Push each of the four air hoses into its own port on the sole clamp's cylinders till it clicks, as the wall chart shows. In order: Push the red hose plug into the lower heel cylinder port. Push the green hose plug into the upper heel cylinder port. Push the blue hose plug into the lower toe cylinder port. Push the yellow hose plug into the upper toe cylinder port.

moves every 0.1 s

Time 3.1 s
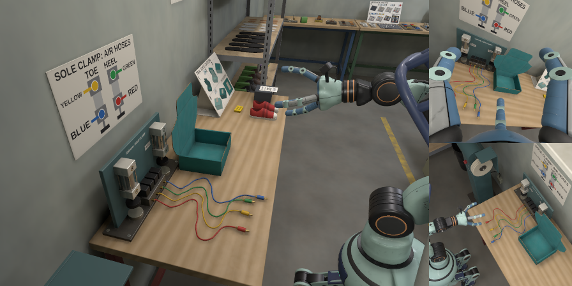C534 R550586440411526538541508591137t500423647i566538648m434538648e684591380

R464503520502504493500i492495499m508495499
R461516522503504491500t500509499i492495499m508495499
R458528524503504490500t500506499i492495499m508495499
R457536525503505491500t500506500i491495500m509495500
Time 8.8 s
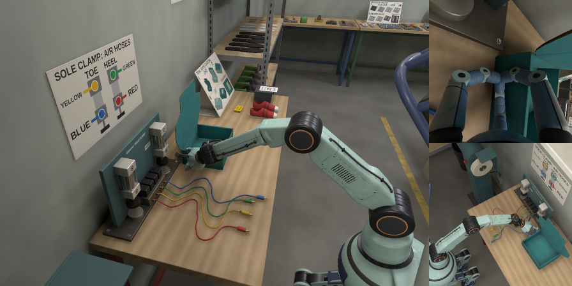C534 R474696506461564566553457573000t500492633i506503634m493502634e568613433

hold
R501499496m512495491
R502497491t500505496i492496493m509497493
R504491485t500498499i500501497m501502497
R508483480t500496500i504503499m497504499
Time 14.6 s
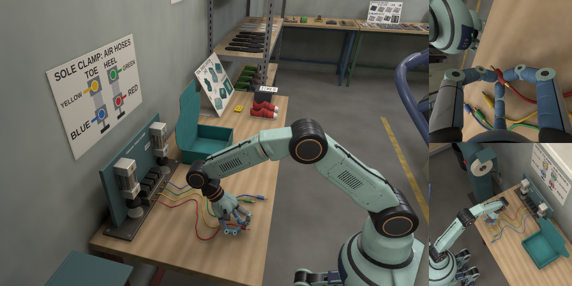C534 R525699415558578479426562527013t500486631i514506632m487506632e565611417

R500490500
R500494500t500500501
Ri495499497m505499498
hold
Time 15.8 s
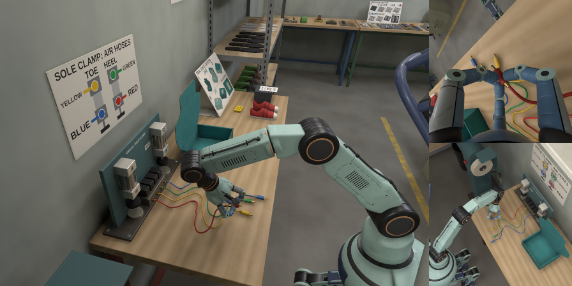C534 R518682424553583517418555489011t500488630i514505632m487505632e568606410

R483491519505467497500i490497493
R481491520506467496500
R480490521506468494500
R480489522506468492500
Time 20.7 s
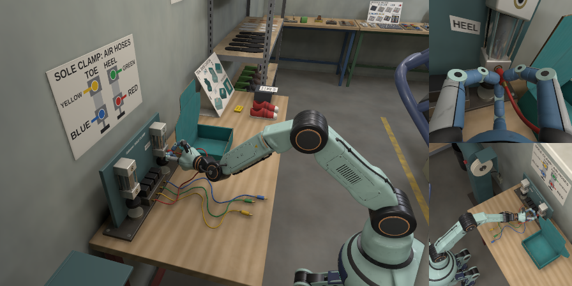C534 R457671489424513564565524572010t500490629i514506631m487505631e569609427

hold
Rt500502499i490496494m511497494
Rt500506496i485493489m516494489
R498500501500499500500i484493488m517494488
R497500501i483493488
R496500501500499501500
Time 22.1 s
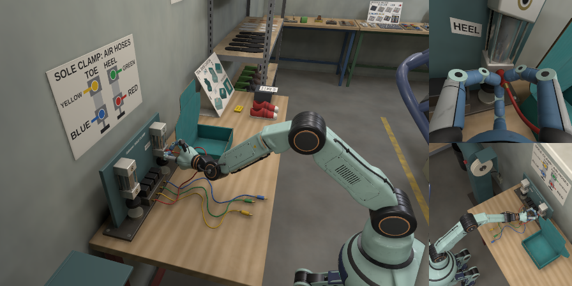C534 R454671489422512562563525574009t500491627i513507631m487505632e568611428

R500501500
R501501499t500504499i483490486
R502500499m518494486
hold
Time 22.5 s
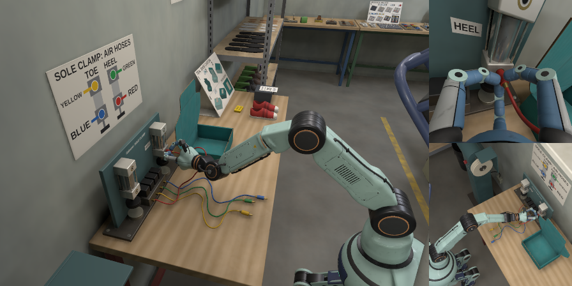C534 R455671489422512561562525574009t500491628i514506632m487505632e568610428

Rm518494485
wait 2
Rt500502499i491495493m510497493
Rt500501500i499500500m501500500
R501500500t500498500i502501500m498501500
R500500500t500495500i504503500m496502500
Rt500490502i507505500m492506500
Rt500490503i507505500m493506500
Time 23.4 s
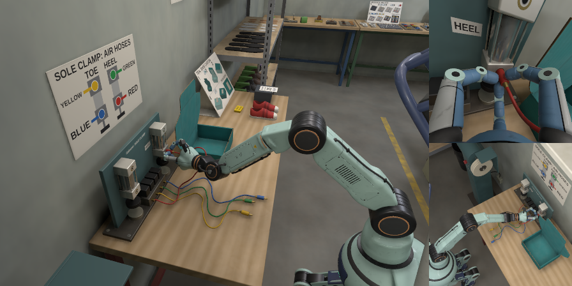C534 R455671489422512561562525574018t500486629i517508632m483507632e568610427

Rt500492503i503503500m496505500
Rt500495502
hold
Rt500498501
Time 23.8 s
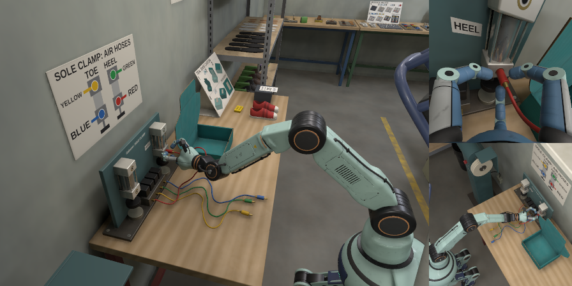C534 R455671489422512561562525574030t500478632i521511632m479511632e568610427

R501500499
R502500499
R504499497t500499500i500501500
R506498493m500501500
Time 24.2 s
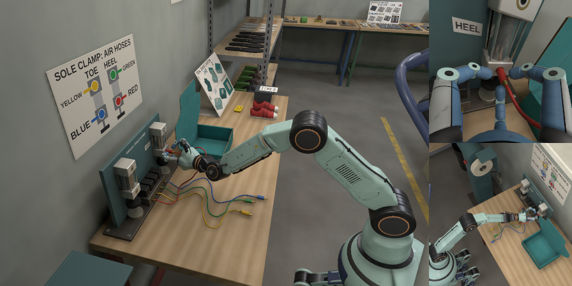C534 R456671488422512561562525574031t500476632i520512632m479512632e569609427

R508497487t500499500i501501500m499501500
R508497482t500499500
R507492480
R507486480
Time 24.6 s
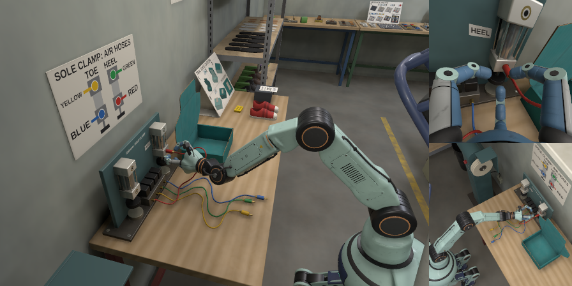C534 R459668480422512561562525574033t500475632i521513632m478512632e572605424

R506479486499502502500
R504472495496505505500
R504465502492510509500
R507458504487516515500
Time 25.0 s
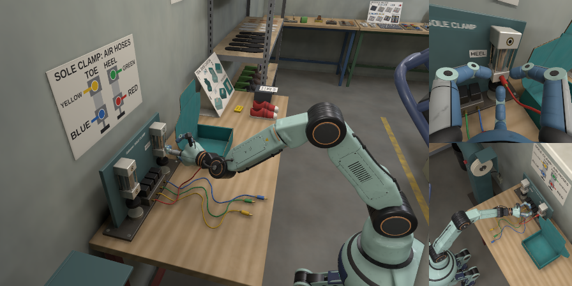C534 R461657479426510567566534567033t500475632i521513632m478512632e576599420

R511461504484519519500
R514470504484520521500
R516480504485521521500
R518487503485522521500
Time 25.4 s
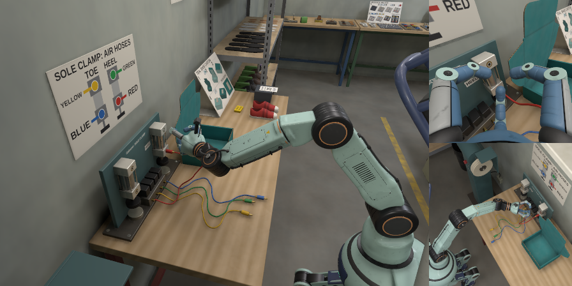C534 R469643481449509585564570531034t500475632i521513632m478512632e578597416

R521492501486522521500
R523497499487522521500
R524502499488523521500
R526505498488524522500
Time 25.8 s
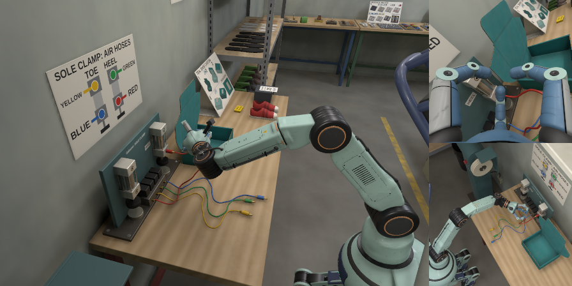C534 R480642481475514596542591497034t500475632i521513632m478512632e576599413

R527508497488524521500
R528510495489524520500
R530513494490525520500
R530515493490526519500
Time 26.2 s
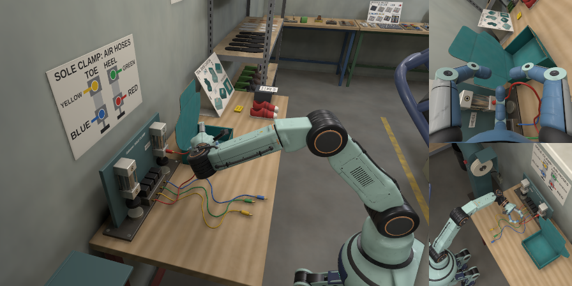C534 R492646478500525597512596475034t500475632i521513632m478512632e573601412

R529517492490526519500
R529519491491527518500
R529520490491528517500
R528521489491528516500
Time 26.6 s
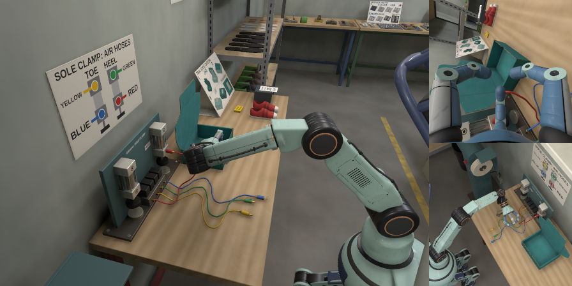C534 R506656473530544584469588465034t500475632i521513632m478512632e571603413

R528522488492529516500
R526523487492529515500
R524523486491530513500
R522523486491530512500
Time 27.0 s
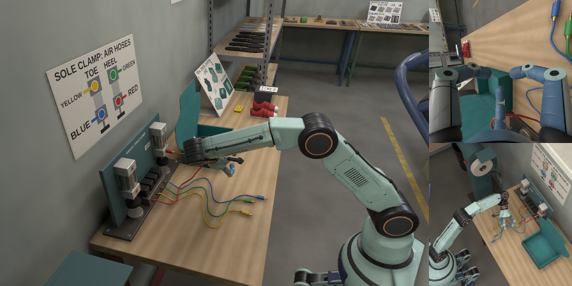C534 R518666466551562560438574475034t500475632i521513632m478512632e570605415

R519522486491531511500
R517521486490531509500
R514522486489531507500
R511524486488532506500
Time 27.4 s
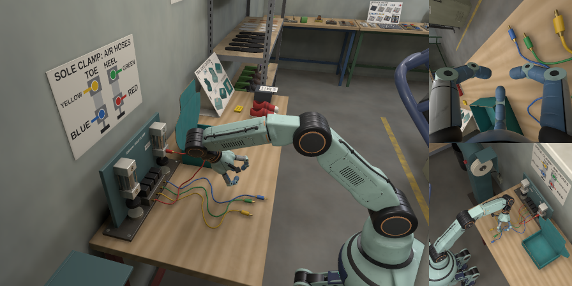C534 R525676458561576524423563498034t500475632i521513632m478512632e569607421

R507527487488531504500
R504532488489528502500
R503535491490522501500
R501531495493515500500
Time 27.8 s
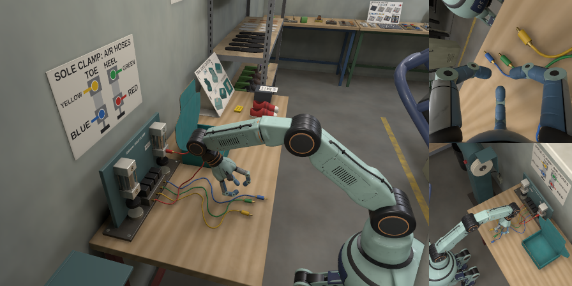C534 R526689452561578489423562517034t500475632i521513632m478512632e566613429

R501522498496509500500
hold
hold
R500501500
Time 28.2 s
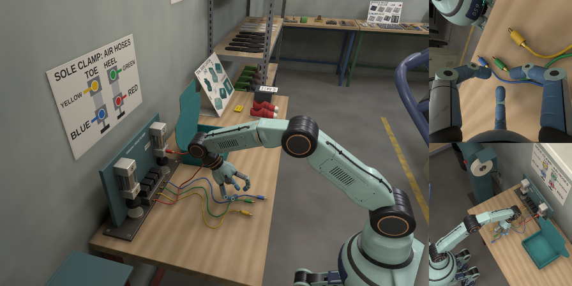C534 R526693451561578485424563519034t500475632i521513632m478512632e565616431

hold
R503503499500499500500t500505500i496498500m504498500
R509507498
R514511496500498501500i496498500m504498500
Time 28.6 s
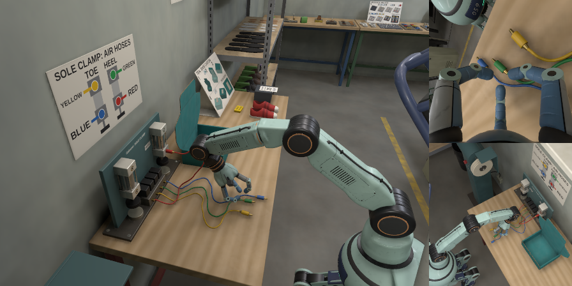C534 R529695451561578485424562518026t500479632i518511632m481511632e566615430

R515512496500497501500t500501499i498499499m502499499
R513512496t500501500i499499500m501499500
R508511498i498498499m502498499
R505511499t500499501i501500501m500500501
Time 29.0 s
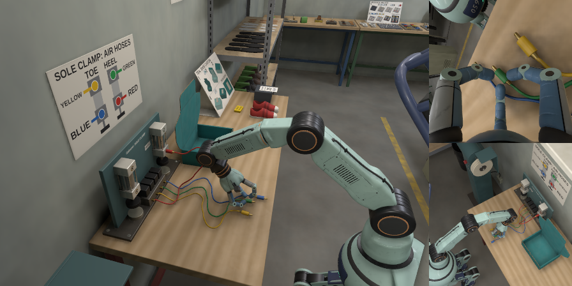C534 R533700449560579487423562517023t500480632i517510632m483510632e568611429

R503509500t500500501i500500501
R501507500
R501505500
R501505499t500505500i496497500m504499501
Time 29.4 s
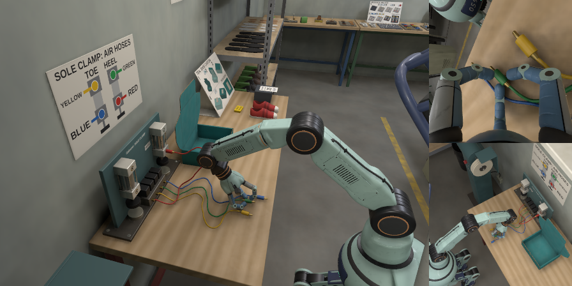C534 R534702449560579487423561517022t500480633i517509633m483508632e568612429

R501505499
R502506500t500505500i495498500
R502506499t500505500i495499500m505500501
Rt500499500i495499500
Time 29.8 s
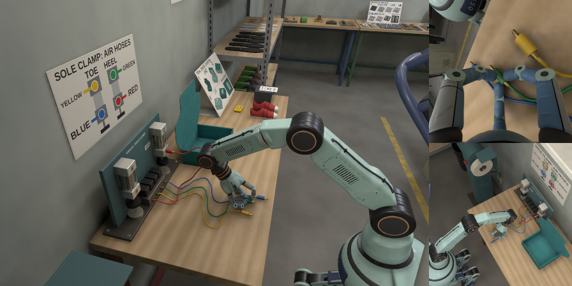C534 R534702449560579488423561517014t500485633i513506633m485505632e568612429

Rt500501499i498500499m502502500
Rt500503498i495498497m505500497
Rt500505498m506500497
Ri495498497
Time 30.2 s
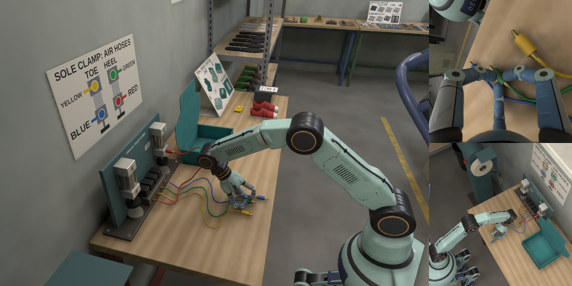C534 R534702449560579488423561517013t500486632i512506633m485505632e567612429

hold
R502504499
hold
R502502499
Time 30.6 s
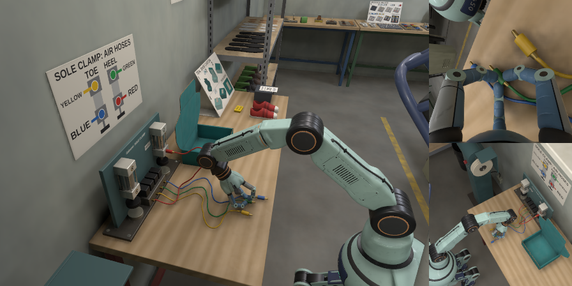C534 R534702449560579488423561517012t500487631i513506633m485505632e567612429

R502499499
R502495499
R502491499
R501489500i494498497m507499497
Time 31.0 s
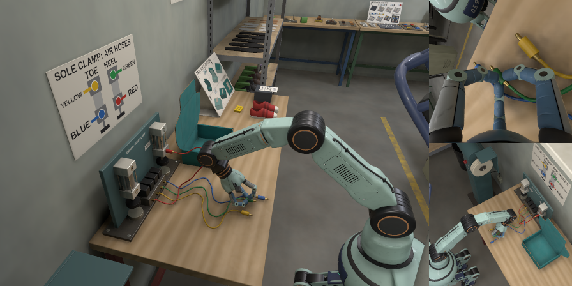C534 R534700449560579487423562517011t500489631i513505633m486505633e568611429

R500489500
R499492500
hold
R500499500
hold
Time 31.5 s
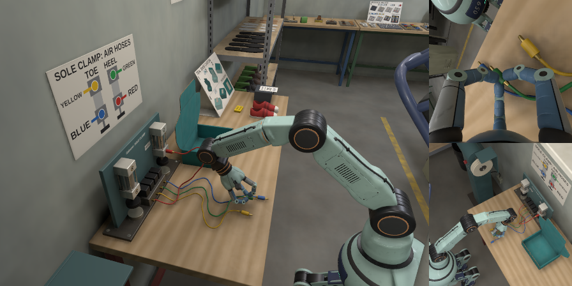C534 R534697449560579487423562517010t500489631i513505633m486505633e569610429

hold
hold
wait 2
R499485503500497501500t500502498i491497494m508498495
R498468506501493502500t500504498i489496493m510497494
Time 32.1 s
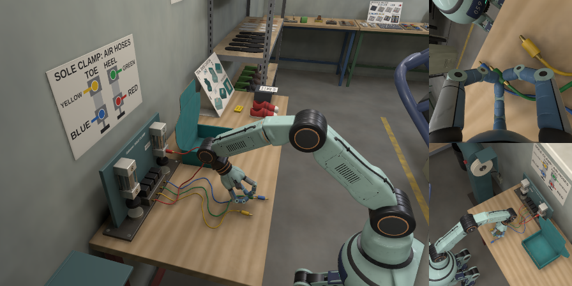C534 R534695450560579488423562515010t500489631i513505633m486505633e570609429

R496454510501488503500
R493448515501481504500i489496492
R489452521502475504500m510496493
R486459524503470503500t500501500
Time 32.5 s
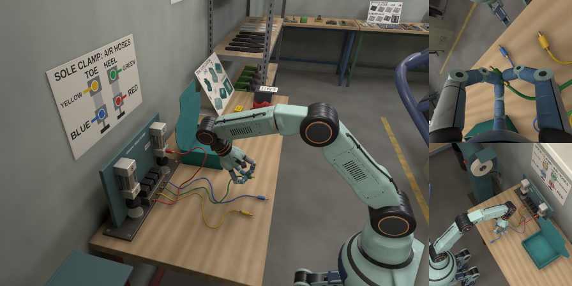C534 R531674457556583505417556495008t500491629i513505633m486505633e575602425

R484468525503468502500m511496493
R482474525503468501500i488497492
R480478525504467499500m511497493
R479480523504467497500
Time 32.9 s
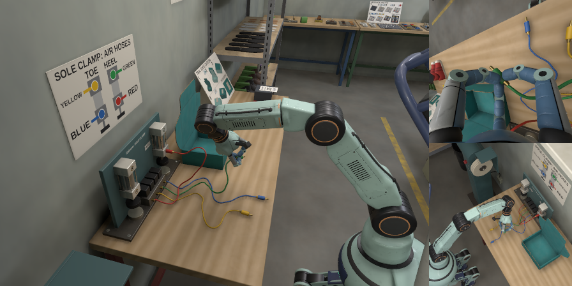C534 R523662468545583533428556459008t500491629i513504633m486505633e577599422

R478480522505467496500
R477480521505468495500
R476480520506468493500
R475481518506468492500t500500501
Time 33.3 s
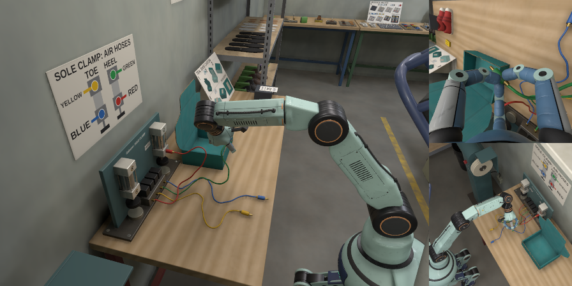C534 R513652479530577557459564435008t500491629i513504633m486505633e578598421

R474481516507469491500
R474480515508469490500
R473479514509470489500
R473480512509470488500i488498491
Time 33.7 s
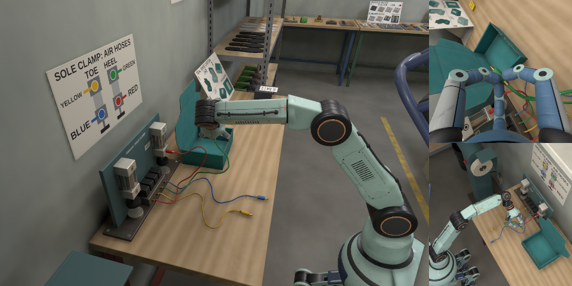C534 R501643486511567573501574433008t500491630i513504633m486505633e579597419

R472480510510471487500
R473481508511472487500i487498491m512498492
R473483506511472486500
R473484505512472485500
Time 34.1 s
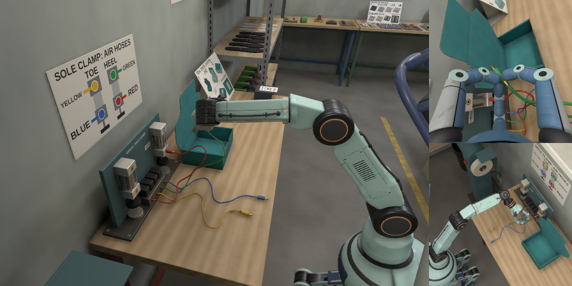C534 R489634490490555583542578453008t500491630i512505633m486505633e580596418

R473486503513473484500
R474488501514475484500
R475492499515475485500
R476497497515475484500
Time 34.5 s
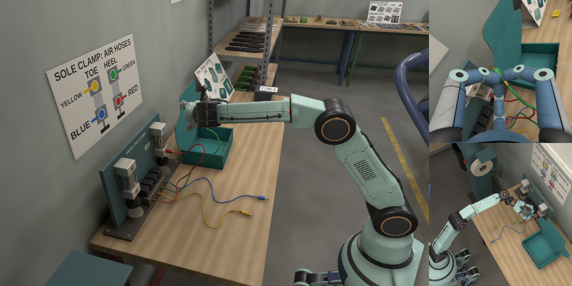C534 R477628491469543585571570490009t500491630i512505633m486505633e581595418

R477505495516476483500
R477514494517477483500t500499501m513499492
R479528493516480485500
R483539493513483488500
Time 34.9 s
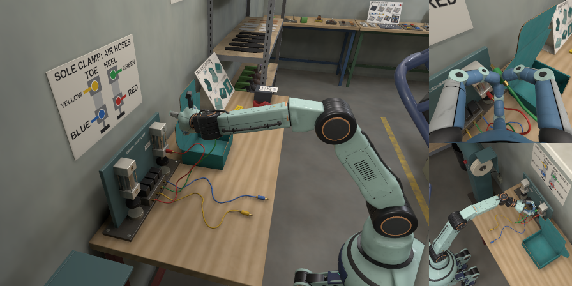C534 R467633489452533581583548530009t500490630i512505633m486505633e581596419

R489539494509488491500t500500501
R494530497505493495500
R498516498503496498500
R500506499
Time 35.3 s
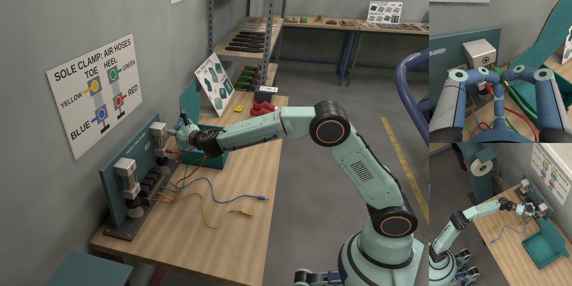C534 R464646487444530578582536545009t500490631i512505633m485505633e578598419

hold
R500500501499500500500m514499491
hold
hold
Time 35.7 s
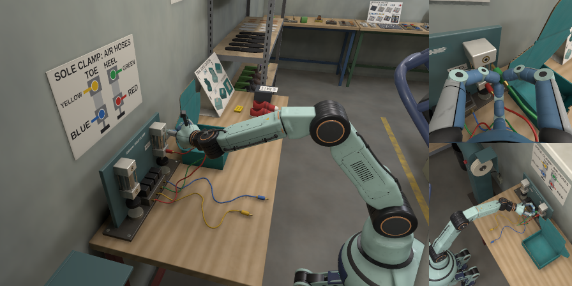C534 R464646487444530577582537545009t500490631i512505633m485505633e578598419

hold
R495500500i488496491
R490500500
R490500500m514500491
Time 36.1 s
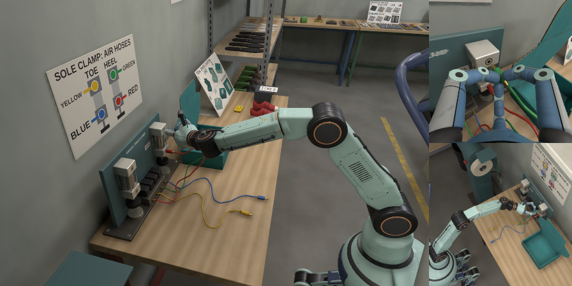C534 R462646487444530577582537544010t500490631i512505633m485505633e577599420

R494499501
R496499501
R497500501
R496500501
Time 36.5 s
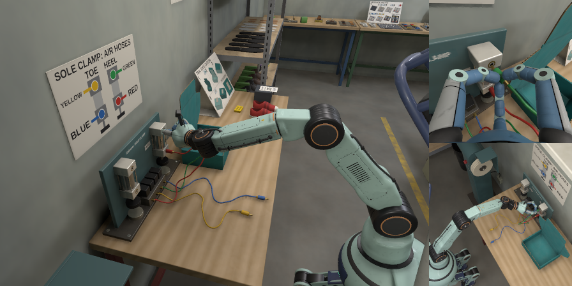C534 R460646488444530577582537544010t500490631i513505633m486506633e575601420

R497499501500498499500i487498491
R498499501500495498500
R498498501500491499500m513497491
R497498501501488501500i487498492
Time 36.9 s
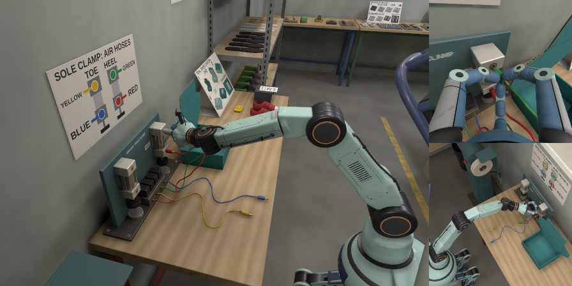C534 R459645488439531573579535550010t500490631i513504632m486508633e577599421

R497499501502487504500t500503497i489497493m510494493
R497500501502487506500i489497494
R497502499501488506500t500502498
R498502499501492504500
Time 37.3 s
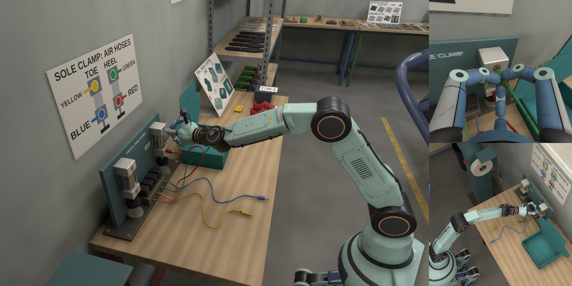C534 R458645488424523561565539565009t500492629i513503632m487508632e581597423

Rm510494494
Rt500501500
hold
hold
R500500500
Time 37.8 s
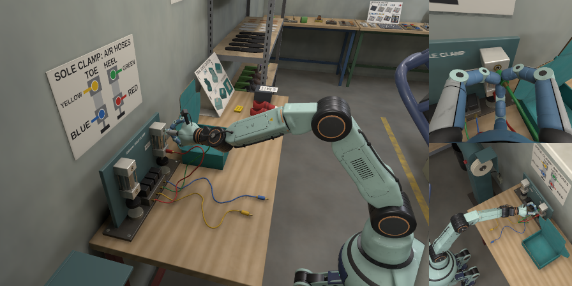C534 R458645488423522560564540566009t500491630i513503632m486508632e581596423

R502500499i488499494
R503499500m511495493
R504498500t500501500
hold
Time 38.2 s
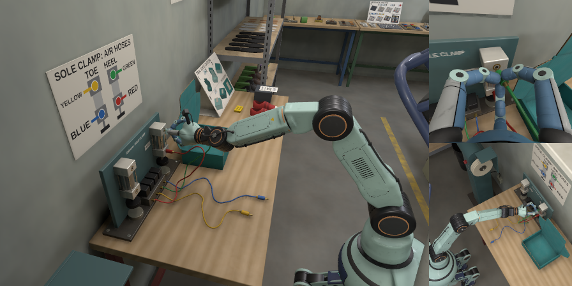C534 R459645488423522560563540566009t500491630i513503633m486507633e582595423

hold
Ri488499493m512496493
hold
R500500501m512496492
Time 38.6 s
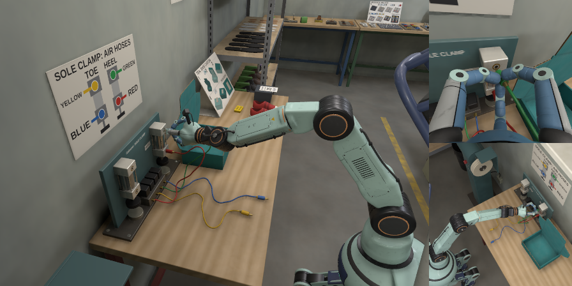C534 R459645488423522560563540566009t500491630i513503633m486507633e582595423

R500500502
R500499502
R500499501t500500501
R499499501
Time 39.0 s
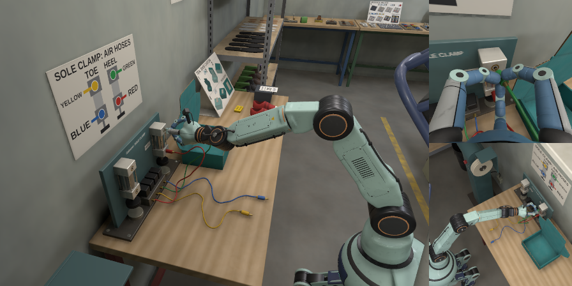C534 R459644488423522560563540566009t500491630i513503633m486507633e582595423

R498500501i488500492
R497501501t500500499
R497501500500500501500
R497501500501501503500m513497492
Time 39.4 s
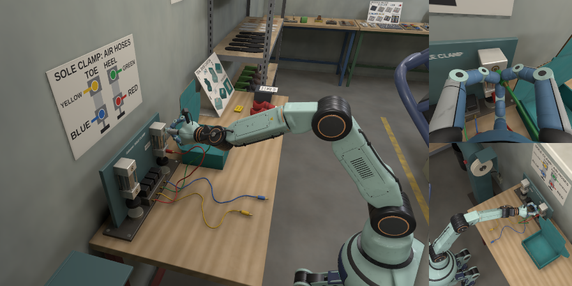C534 R458644489423522560563540566009t500490630i513503632m486507633e581596424

R497501500501502505500t500501500
R497502499502502507500t500502499i489499494m510495494
R497502499502501506500
R497501500501500504500
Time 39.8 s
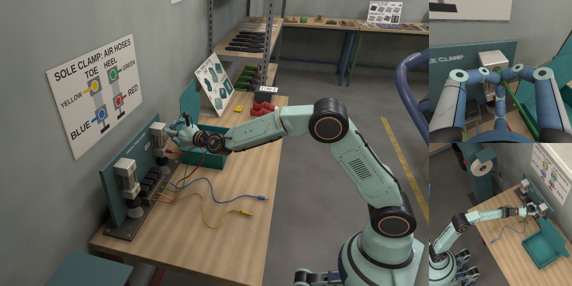C534 R457645489423514562561544566009t500491630i513502632m486507633e579598424

R497501501
R497501501500499501500
hold
hold
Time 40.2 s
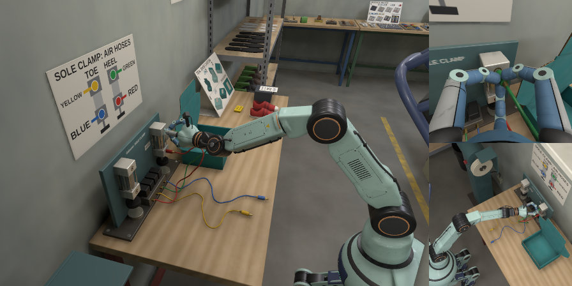C534 R457645489422512562560545566009t500491630i513502632m486507633e579598424

hold
Rt500501499i494499497m506497497
R500500501t500500499i499500500m501500500
R500502502499498496500t500498500i502501500m498501500
R500503503498497493500t500495501i504502500m496502500
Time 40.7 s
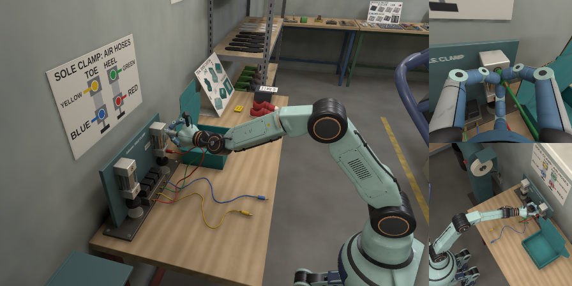C534 R457646489422516560560543567011t500490630i514503632m485508633e579598424

R500502502499498495500t500489502i508506500m492505500
Rt500490502i506507500
R500500500i503506500m498502499
Rt500505501i494501500m505498499
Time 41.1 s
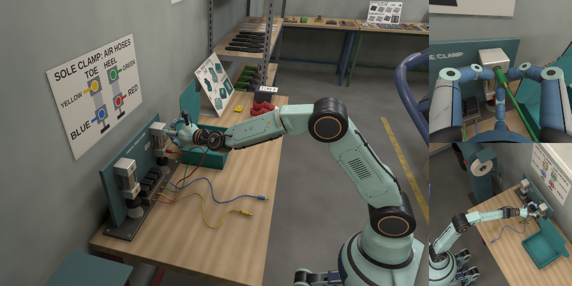C534 R457646489422519559561542567027t500480632i519510632m479512632e580598424

Rt500506501i495499500m505498500
Ri495498500m504498500
Rt500504500i496498500m504498500
Rt500504500i496498500m504497500
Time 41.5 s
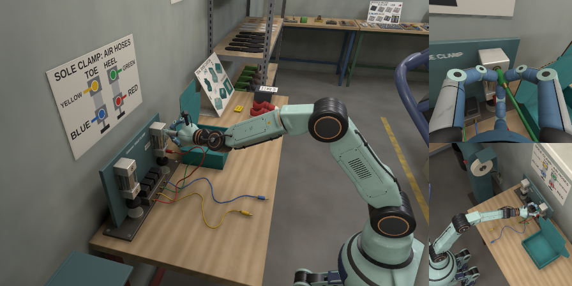C534 R457646489422519559561542567014t500487633i514508633m485509633e580598425

Rt500504500i496498500m504497500
Rt500502500i500501500m499500500
Rt500504496i493496495m507496495
Rt500508492i487492489m513493489
Rt500512490i482490485m518490485
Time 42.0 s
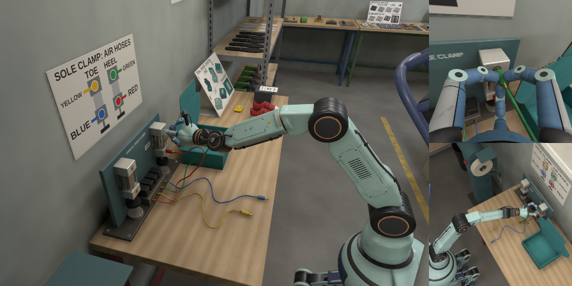C534 R456646489422518559561542568010t500489631i512506632m486507632e580598424

Ri484491487m517491487
R500501501t500511493m516492488
hold
Ri483491486
